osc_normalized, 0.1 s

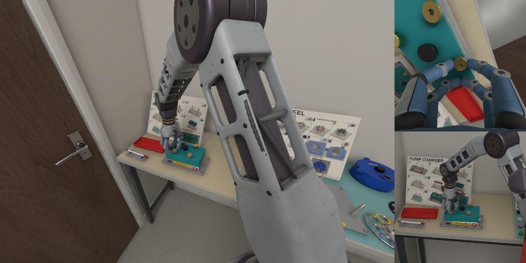R 837 117 100, 0 0 -100, -41 91 0, 20, tips 18 -17 146, 18 19 146, -18 7 143, -18 -8 143. Base. Head -18 33. Camera 297 162 541, 80 -26 -54, -31 -95 0

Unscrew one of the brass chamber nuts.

[-0.019, 0.015, -0.002, 0.000, 0.000, 0.329, 0.93, 0.000, 0.000, 0.000, 0.000, 0.000, 0.000, 0.000, 0.008, 0.005, 0.000, -0.010, 0.002, 0.000, 0.000, 0.000, 0.000, 0.000]
